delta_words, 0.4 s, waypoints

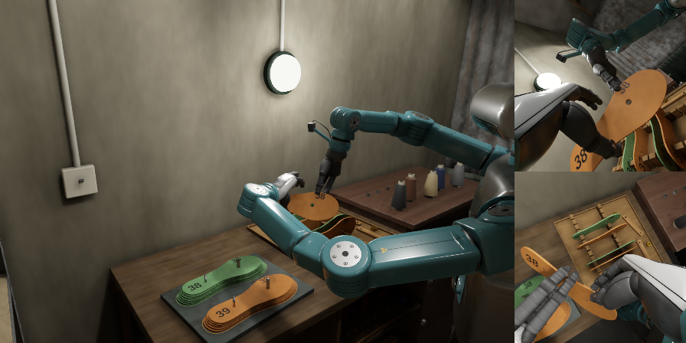R 183 377 991, -46 72 -52, 31 68 66, 0, tips 15 39 124, 23 53 126, 6 53 125. L 107 397 988, 30 70 65, -42 71 -57, 83, tips 15 2 124, 23 -97 125, 6 -95 125. Base. Camera 614, 0 30 95, 100 0 0

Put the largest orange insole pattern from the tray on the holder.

R right 0t502516494i498490496m500496498 L near 4 tipright 2 open 1t500501500i500500500m500499500 B500500500
